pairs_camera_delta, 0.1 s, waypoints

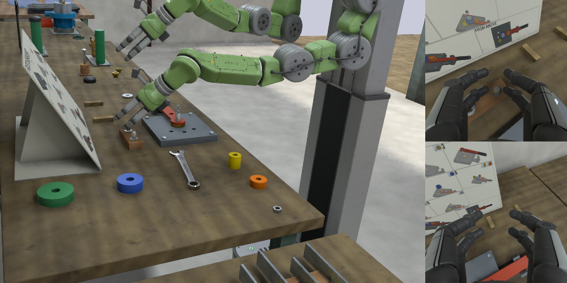R -266 -281 1381, -77 59 26, 0 -40 92, 46, tips 18 -31 146, 18 31 146, -18 30 146, -18 -31 146. L -255 -67 1309, -75 55 37, 17 -38 91, 25, tips 19 20 147, 18 -21 147, -18 -21 147, -18 21 147. Base. Camera 1424, 7 -92 -39

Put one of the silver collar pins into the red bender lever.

R: rotation rx=-0.2 ry=+0.3 rz=+0.3 grip=+1 thumb thumb_x=+0 thumb_y=+0 thumb_z=+0 index index_x=+0 index_y=+0 index_z=+0 middle middle_x=+0 middle_y=+0 middle_z=+0 ring ring_x=+0 ring_y=+0 ring_z=+0 | L: position x=+0 y=+4 z=+1 rotation rx=+0.1 ry=+0.7 rz=+0.1 grip=-9 thumb thumb_x=+0 thumb_y=-6 thumb_z=+0 index index_x=+0 index_y=+5 index_z=+0 middle middle_x=+0 middle_y=+5 middle_z=+0 ring ring_x=+0 ring_y=-5 ring_z=+0 | base forward=+1 left=+0 turn_left=+0.0
